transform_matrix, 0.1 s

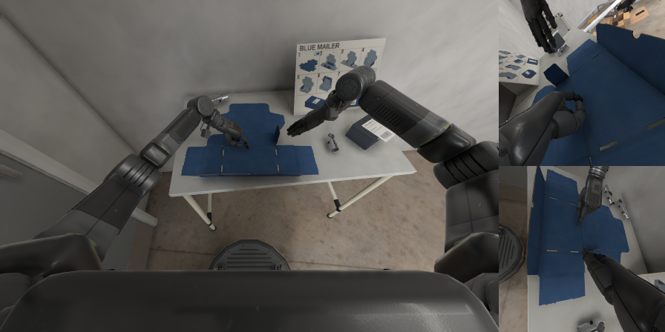R 494 -238 125, -20 -30 -93, 55 76 -36, 28, tips 55 104 74, 26 140 101, 4 153 102, -17 143 100, -40 123 85. L 559 69 13, 0 3 -100, -8 100 3, 0, tips 33 -78 95, 29 -109 122, 5 -40 64, -10 -38 58, -22 -38 54. Base. Head 0 55. Camera 84 0 587, 54 0 -84, 0 -100 0
right matrix: -0.812 0.549 -0.197 0.494 0.583 0.756 -0.297 -0.238 -0.014 -0.356 -0.935 0.125; gripper: 0.028; thumb: 0.055 0.104 0.074; index: 0.026 0.140 0.101; middle: 0.004 0.153 0.102; ring: -0.017 0.143 0.100; little: -0.040 0.123 0.085
left matrix: -0.996 -0.084 -0.003 0.559 -0.084 0.996 0.026 0.069 0.000 0.026 -1.000 0.013; gripper: 0.000; thumb: 0.033 -0.078 0.095; index: 0.029 -0.109 0.122; middle: 0.005 -0.040 0.064; ring: -0.010 -0.038 0.058; little: -0.022 -0.038 0.054
base: 0.000 0.000 0.000
head: -0.001 0.959

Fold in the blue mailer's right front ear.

right matrix: -0.763 0.633 -0.133 0.453 0.647 0.740 -0.183 -0.240 -0.017 -0.225 -0.974 0.126; gripper: 0.029; index: 0.027 0.143 0.097; ring: -0.018 0.146 0.096; little: -0.040 0.123 0.086
left matrix: -0.996 -0.084 -0.005 0.557 -0.084 0.995 0.054 0.069 0.000 0.054 -0.999 0.006; thumb: 0.032 -0.078 0.095; index: 0.028 -0.108 0.122
